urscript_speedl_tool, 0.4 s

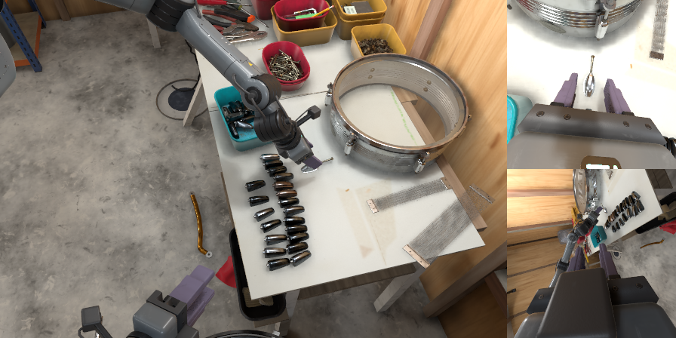R -77 590 195, 44 40 80, -6 91 -42, 30. L 154 877 643, 54 82 18, 32 0 -95, 50. Base. Camera 939, 0 83 56, 100 0 0

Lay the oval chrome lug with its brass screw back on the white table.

speedl(in_tool([0.000, 0.000, 0.000, 0.00, 0.00, 0.00]), a=5) # right
rq_move(174) # right
speedl(in_tool([0.012, -0.042, -0.213, 0.00, 0.00, 0.00]), a=5) # left
rq_move(118) # left
set_base([0.000, 0.000, 0.000])
